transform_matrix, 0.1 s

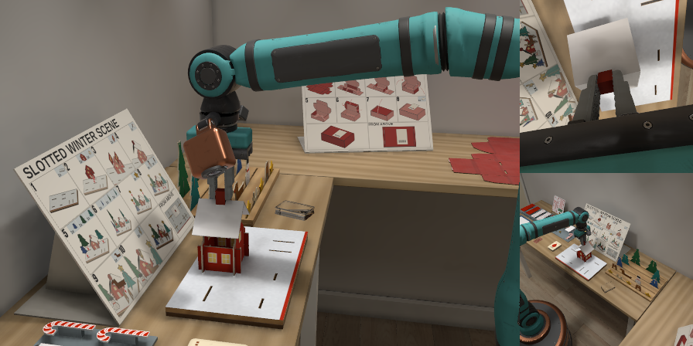R 597 74 164, 0 0 -100, -97 -25 0, 17. Base. Camera 104 933 548, 41 -85 -33, -90 -43 0
matrix: 0.252 -0.968 0.000 0.597 -0.968 -0.252 -0.004 0.074 0.004 0.001 -1.000 0.164; gripper: 0.017
base: 0.000 0.000 0.000

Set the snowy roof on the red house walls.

matrix: 0.252 -0.968 -0.003 0.593 -0.968 -0.252 0.002 0.077 -0.003 0.002 -1.000 0.156; gripper: 0.011
